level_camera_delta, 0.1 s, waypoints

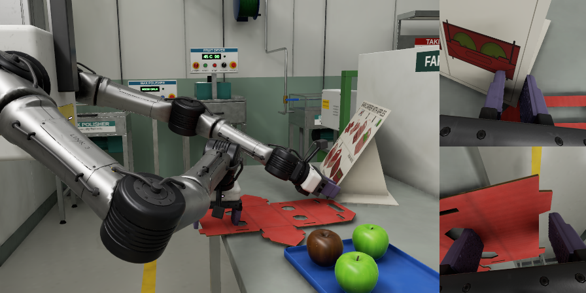R -16 340 873, -10 96 27, -98 -5 -19, 85. L 314 319 1048, 86 48 19, 11 19 -98, 22. Base. Camera 1209, 0 18 98, 100 2 0

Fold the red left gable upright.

R489504494497503505495 L507502514501498499499 B500500500
